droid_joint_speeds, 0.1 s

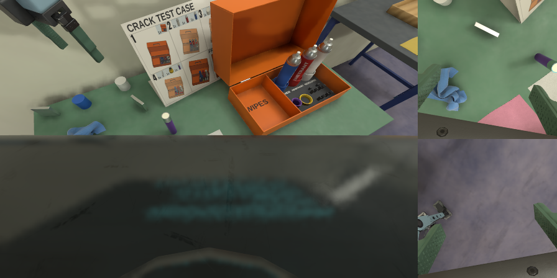R joints 97 136 -76 107 100 -88 -12, 98 -681 229, 9 -3 -100, -28 -96 1, 110. L joints 132 59 -97 104 -76 96 -159, 465 319 300, 7 -3 -100, -42 -91 0, 110. Torso joints 474. Base. Head 0 66. Camera 127 0 520, 41 0 -91, 0 -100 0

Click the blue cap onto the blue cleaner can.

[-0.03, -0.03, 0.03, 0.28, 0.00, 0.05, 0.31, 0.00, -0.03, 0.06, -0.03, 0.00, -0.05, -0.01, 0.10, 0.00, 0.000, 0.000, 0.000, 0.00, 0.00, 0.00]
